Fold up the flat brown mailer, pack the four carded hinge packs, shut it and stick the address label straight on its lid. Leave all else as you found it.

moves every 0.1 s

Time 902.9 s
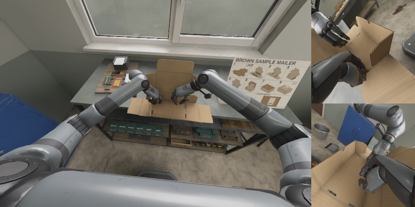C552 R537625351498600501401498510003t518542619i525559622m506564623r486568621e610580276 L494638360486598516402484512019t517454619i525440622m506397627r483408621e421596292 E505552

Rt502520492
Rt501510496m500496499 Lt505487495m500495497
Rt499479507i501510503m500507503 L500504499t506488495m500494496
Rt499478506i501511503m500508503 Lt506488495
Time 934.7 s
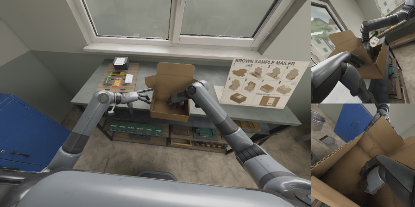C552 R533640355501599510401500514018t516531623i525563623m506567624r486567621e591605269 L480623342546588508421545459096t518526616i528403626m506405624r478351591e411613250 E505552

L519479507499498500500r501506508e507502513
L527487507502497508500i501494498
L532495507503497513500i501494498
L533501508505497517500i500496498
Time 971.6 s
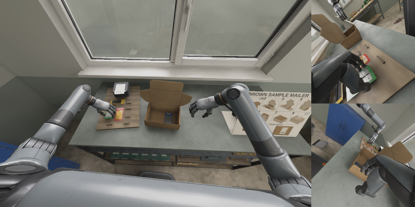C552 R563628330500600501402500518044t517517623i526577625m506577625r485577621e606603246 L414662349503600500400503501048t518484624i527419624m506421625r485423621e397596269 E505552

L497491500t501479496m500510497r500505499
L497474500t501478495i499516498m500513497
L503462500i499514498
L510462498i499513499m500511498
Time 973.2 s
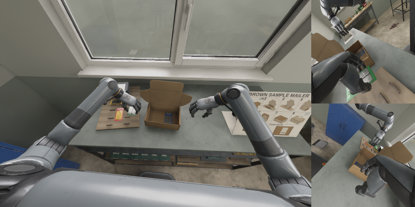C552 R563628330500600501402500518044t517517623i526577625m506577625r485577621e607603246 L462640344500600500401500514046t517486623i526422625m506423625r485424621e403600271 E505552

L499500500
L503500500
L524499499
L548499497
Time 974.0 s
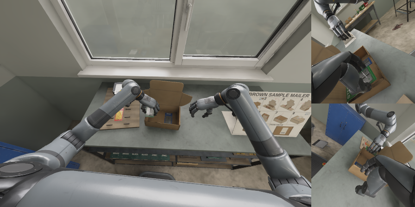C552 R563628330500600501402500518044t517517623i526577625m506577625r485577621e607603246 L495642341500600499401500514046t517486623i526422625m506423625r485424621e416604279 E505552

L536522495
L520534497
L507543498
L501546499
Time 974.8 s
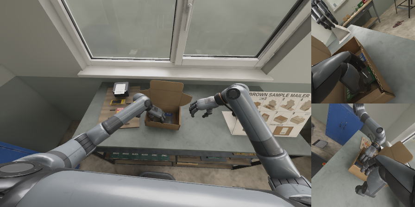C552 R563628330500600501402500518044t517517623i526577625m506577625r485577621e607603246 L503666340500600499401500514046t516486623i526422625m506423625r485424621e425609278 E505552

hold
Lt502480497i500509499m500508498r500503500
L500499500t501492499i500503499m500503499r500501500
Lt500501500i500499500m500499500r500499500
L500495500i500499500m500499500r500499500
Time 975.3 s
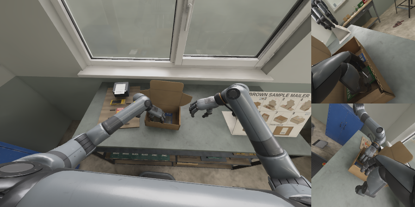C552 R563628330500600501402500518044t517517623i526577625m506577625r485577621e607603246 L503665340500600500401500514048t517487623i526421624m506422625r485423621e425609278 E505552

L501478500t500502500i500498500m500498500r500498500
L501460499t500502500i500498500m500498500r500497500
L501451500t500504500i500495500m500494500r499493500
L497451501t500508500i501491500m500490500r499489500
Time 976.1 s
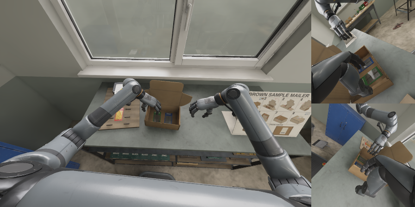C552 R563628330500600501402500518044t517517623i526577625m506577625r485577621e607603246 L490641344500600500401500514068t516496623i527411625m506411625r484411621e415603280 E505552

L440503515499498500500
L440504510499496500500e478495485
L440506505500493500500
L440507503500492500500
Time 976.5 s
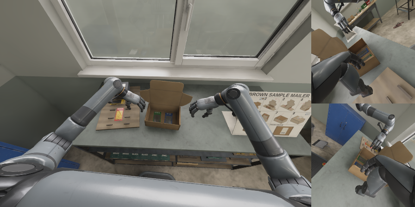C552 R563628330500600500402500518044t517517623i526577625m506577625r485577621e607603246 L464642349501600500400501508068t516495623i527411625m506411625r484411621e405600274 E505552

L439508502500492501500
L440509502500492501500
L447513502500493500500
L458518502500494500500
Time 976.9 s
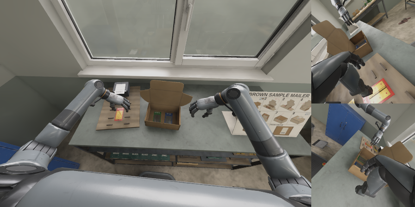C552 R563628330500600501402500518044t517517623i526577625m506577625r485577621e607603246 L442646349501600500400501498068t516495623i527411625m506411625r484411621e398597266 E505552

L476528501
L490534500500498501500
L498524500
L500509500
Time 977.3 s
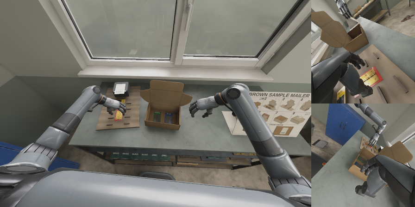C552 R563628330500600501402500518044t517517623i526577625m506577625r485577621e607603246 L433658349501600500400501493068t516495623i527411625m506411625r484411621e399599265 E505552

hold
hold
L500505500
L499511500
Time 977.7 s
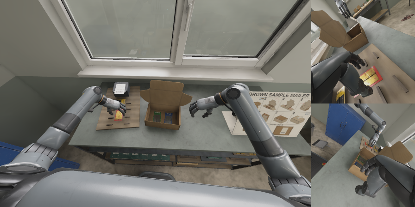C552 R563628330500600501402500518044t517517623i526577625m506577625r485577621e607603246 L432659349501600500400501493068t516495623i527411625m506411625r484411621e399599265 E505552

L499513501
L500512501
hold
L499509501
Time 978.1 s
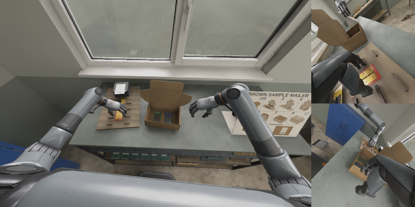C552 R563627331500600501402500518044t517517623i526577625m506577625r485577621e607603247 L432662350502600500400502493068t516495623i527412624m506411625r484411621e400600267 E505552

hold
hold
Lt500497500i500504501m500503500r500503500
L500508500t500494500i499507500m500505499r500505500
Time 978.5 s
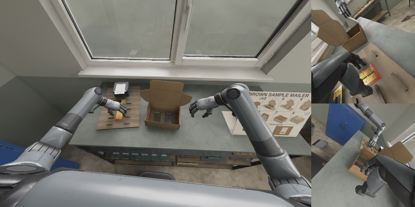C552 R563628330500600501402500518044t517517623i526577625m506577625r485577621e607603247 L432662350503600500400503493067t516495623i527411624m506411625r484411621e400600267 E505552

hold
Lt500495500m500505500r500505500
Lt500495500i499507501m500505500r500505500
L497508501m500505500r500505500
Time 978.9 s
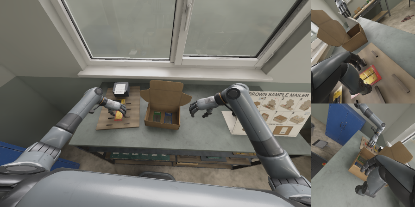C552 R563628330500600501402500518044t517517623i526577625m506577625r485577621e606603247 L433662350503600500400503493056t516489623i527414624m506418625r484418621e400600267 E505552

Lt500496500m500505500r500505500
Lt500496500m500505500r500505500
Lt500496500i499505500m500505500r500505500
Lt500502500m500505500r500505500
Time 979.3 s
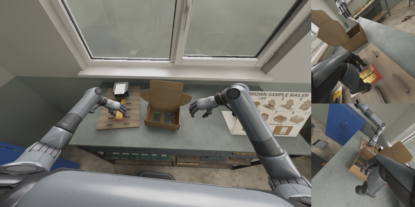C552 R563627331500600501402500518044t517517623i526577625m506577625r485577621e607603247 L433662350503600500400503493050t516485624i527414625m506423624r485424621e400600267 E505552

Lm500500501r500505500
Li499506500m500499500r500505500
Lm500499500r500505500
Lr500505500
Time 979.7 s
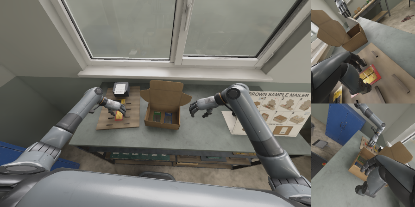C552 R563627331500600501402500518044t517517623i526577625m506577625r485577621e607603247 L433662350503600500400503493052t516488623i527414624m506424625r485430621e400600267 E505552

Lr500505500
Lr500505500
Lr500505500
Lt501495500i500503501m500501500r499493500
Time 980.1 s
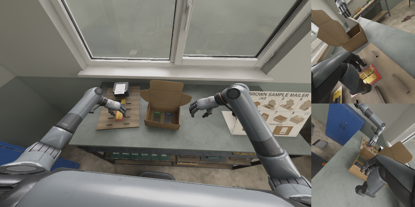C552 R563627330500600501402500518044t517517623i526577625m506577625r485577621e607603247 L433662350503600500400503493052t516488623i527414624m506424625r486436621e400600267 E505552

Lt501492499i500505500m500502499r499490500
hold
Lt500494499i499506500m500503499r500496500
Li499508500m500504500
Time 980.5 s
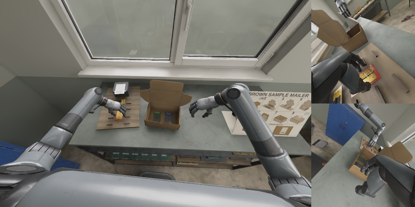C552 R563627330500600501402500518044t517517623i526577625m506577625r485577621e607603247 L433662350503600500400503493048t517483623i527414624m506424624r485426621e400600267 E505552

Lt500495500i499507500r500501500
hold
Lt501494500i499507501
Lt501493500i499508501
Lt501492499i499509500m500504499
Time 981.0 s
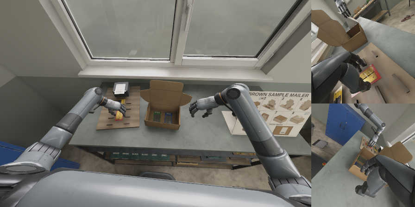C552 R563627331500600501402500518044t517517623i526577625m506577625r485577621e607603247 L433662350502600500400502493046t517482623i527414625m506424625r485427621e400600267 E505552

L497506501t501491499
L497489501t501490498i499510499m500505499
L499469500t501489499i499508500m500506500r500502500
L508459500500501501500t500491499i500506500m500507500r500503500
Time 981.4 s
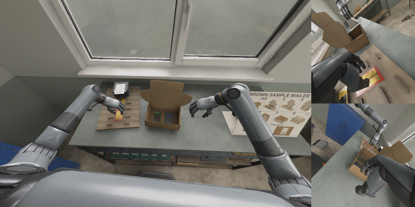C552 R563628330500600500402500518044t517517623i526577625m506577625r485577621e607603245 L433654349501600500400501493028t518472622i526425624m506429624r485428621e399599264 E505552

L519461497500504501500t500492499i500506500m500506500r500504500
L533471496500507500500t499504502i500502501m500502501r500504500
L527486498t499502502i500504501m500504501r500505500
L512497500499502500500i500504501m500504501r500505500
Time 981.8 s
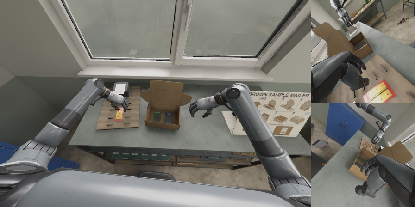C552 R563627330500600501402500518044t517517623i526577625m506577625r485577621e607603246 L442644349500600500400500500024t517471623i526428625m506433625r486432621e398597267 E505552

Lt500497501i499506500m500505500r500505500
Lt500495500i499507500m500506500r500505500
Lt500495500i499507500m500506500r500505500
Lt500494500i499507500m500506500r500506500
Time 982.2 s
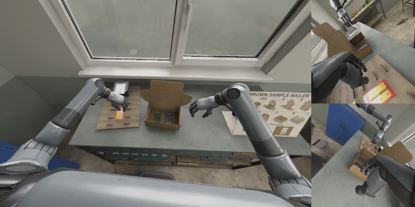C552 R563627330500600501402500518044t517517623i526577625m506577625r485577621e607603246 L443644349500600500400500500010t517466624i525437625m506441625r486439621e398597268 E505552

Lt500495500i499507500m500506500r500506500
Lt500495499i499508499m500506499r501506500
L499501500t500504499i500498499m500495499r500496500
L497504500t500511499i501490499m500489499r499489500
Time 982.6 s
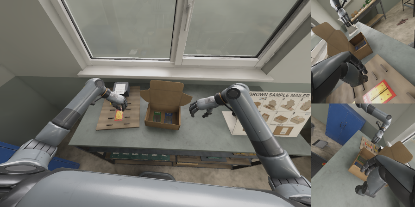C552 R563628330500600501402500518044t517517623i526577625m506577625r485577621e607603246 L443644349500600500400500500004t517464623i524443624m506444624r486442621e398597267 E505552

L495507500500499500500t500517500i501485500m500486500r498483500
L494509500500498500500t500519500i502482500m500486500r498482500
L493509501t500519501i502481501m500485501
L494508501500499500500t500518500i502481500m500482501r499486500
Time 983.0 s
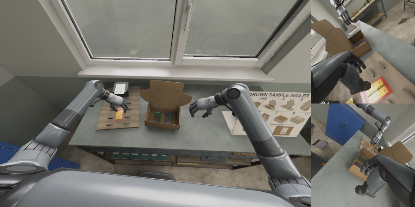C552 R563628330500600501402500518044t517517623i526577625m506577625r485577621e607603246 L440648349500600499400500498046t517486624i527420625m506426625r485423621e398598267 E505552

L494508501500499500500t500513500m500483500r499487500
L494509500500498500500
L494509500
L494509500500499500500m500498500
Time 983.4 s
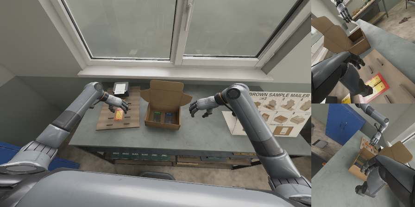C552 R563628330500600501402500518044t517517623i526577625m506577625r485577621e607603246 L437652349500600499400500496068t517495623i527411625m506411624r484411621e398598266 E505552

L494508501500499500500
L494508501
L494509501500499500500
L494509500500498500500
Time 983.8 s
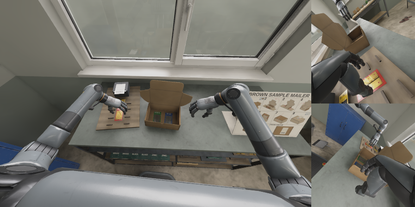C552 R563628330500600501402500518044t517517623i526577625m506577625r485577621e607603246 L435655350501600499400501495068t517496623i527411625m506411625r484411621e399599266 E505552

L494508500
L494508500
L495509501501499500500
L497509500
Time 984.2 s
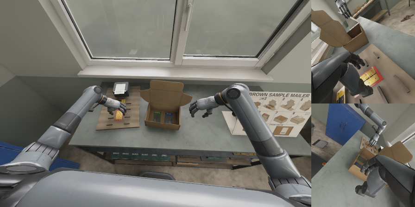C552 R563628330500600501402500518044t517517623i526577625m506577625r485577621e607603246 L433659350501600500400501493068t517496623i527411625m506411625r484411621e399599266 E505552

L498509500
L500509500
L500509500
L500509500
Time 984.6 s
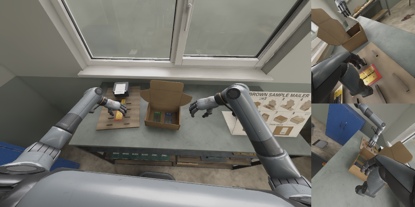C552 R563627330500600501402500518044t517517623i526577625m506577625r485577621e607603246 L432662350501600500400501493068t517496623i527411624m506411625r484411621e400600266 E505552

L500512500
hold
hold
L499505502t500499500i500500501m500501500r500501500
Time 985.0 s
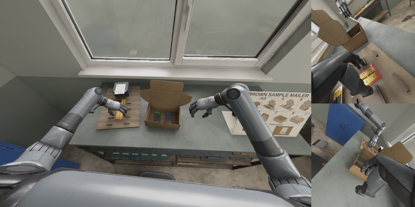C552 R563628331500600501402500518044t517517623i526577625m506577625r485577621e607603247 L433662351503600500400503493068t517496623i527412624m506411625r484411621e400600267 E505552

L499499503
L499499505
L500501505
L500503502
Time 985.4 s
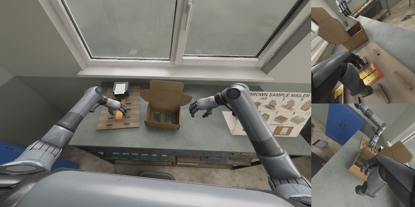C552 R563628330500600500402500518044t517517623i526577625m506577625r485577621e607603246 L432662351501600500400501493067t517495623i527412625m506412625r484412621e401600267 E505552

L500504500
L500505500
L500506500
hold
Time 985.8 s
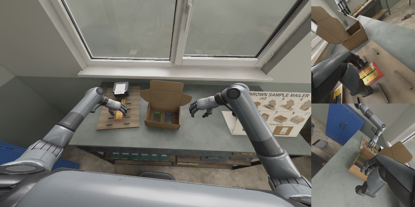C552 R563627330500600501402500518044t517517623i526577625m506577625r485577621e607603246 L432664352501600500400501493067t517495623i527412625m506412624r484412621e401600268 E505552

hold
Lt500494500i500503499m500505500r500504500
L499503500
Li500504500r500504500
Lt500494500i499506500m500505500r500505500
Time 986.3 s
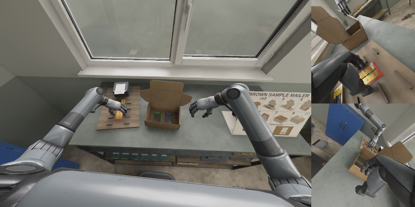C552 R563628330500600501402500518044t517517623i526577625m506577625r485577621e607603246 L432664352501600500400501493062t517493623i527415624m506414624r484415621e401600268 E505552

Lt500494500m500505500r500505500
Lm500505500r500505500
Lt500495500i500505500m500505500r500505500
Lt500495500i500505500m500505500r500505500
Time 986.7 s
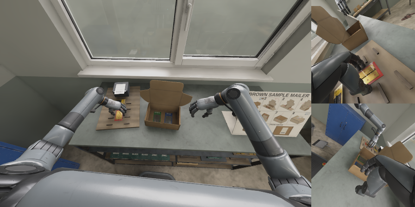C552 R563628330500600501402500518044t517517623i526577625m506577625r485577621e607603246 L432664352501600500400501493056t517490623i527419624m506417624r485421621e401600268 E505552

Lt500495500m500505500r500505500
Lt500495500i500505500m500505500r501506500
Lt500499500m500505500r500500499
L499503499m500505500
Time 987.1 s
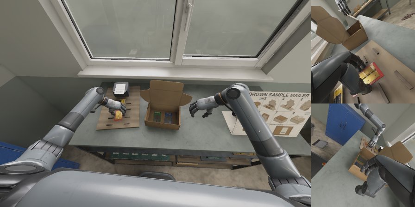C552 R563628330500600501402500518044t517517623i526577625m506577625r485577621e607603246 L432664352501600500400501493051t517490623i527421625m506423624r485425622e401600268 E505552

Li500505500m500500501
Lt500499500m500499500
Li500505500
Li500505500
hold
L499503499499500501500i499506500
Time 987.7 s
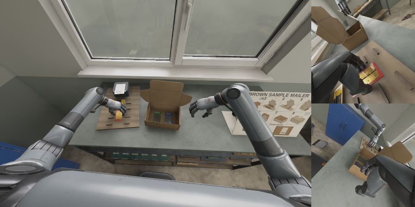C552 R563628330500600501402500518044t517517623i526577625m506577625r485577621e607603246 L433664352501600500400501493051t517490623i526423625m506423625r485424620e401600268 E505552

Lt500495500i500502500m500501500
Lt501487499i500506499m500503499r500501500
Lt501479498i499510498m500505499r500502500
Lt502477497i499513498m500506499
Li499515497m500508498r500503500
hold
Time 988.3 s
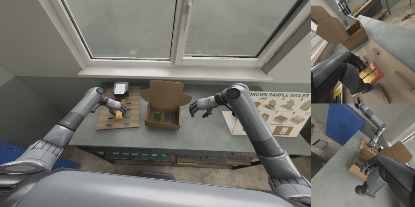C552 R563628330500600501402500518044t517517623i526577625m506577625r485577621e607603246 L433664352501600500400501493047t517486624i526423625m506423625r485424621e401600268 E505552

L498498499
L498490499t501478496
L499476500
L501465500
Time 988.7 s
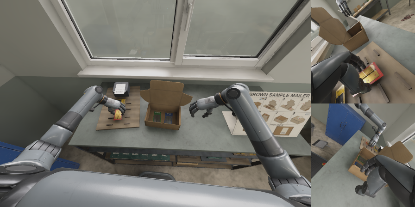C552 R563628330500600500402500518044t517517623i526577625m506577625r485577621e607603246 L432659351500600499400500493047t516487624i526424625m506424624r485424621e400599267 E505552

L508462499500501500500
L517466498500503500500
L532474498500507500500
L547483497500510500500
